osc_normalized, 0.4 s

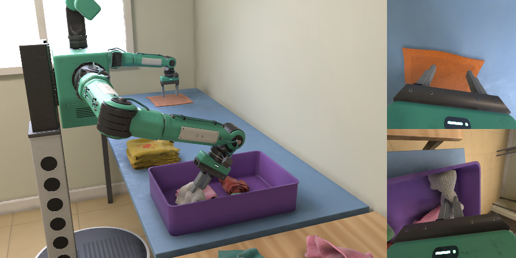R 328 -633 107, -58 1 -82, -82 1 58, 10. L 625 682 65, -1 0 -100, -100 0 1, 78. Base. Camera -58 -1732 740, 31 89 -34, 94 -33 -2

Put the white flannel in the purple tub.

[0.149, 0.003, -0.121, -0.002, 0.055, -0.002, 0.89, 0.000, 0.000, 0.000, 0.000, 0.000, 0.000, -0.41, 0.000, 0.000, 0.000]
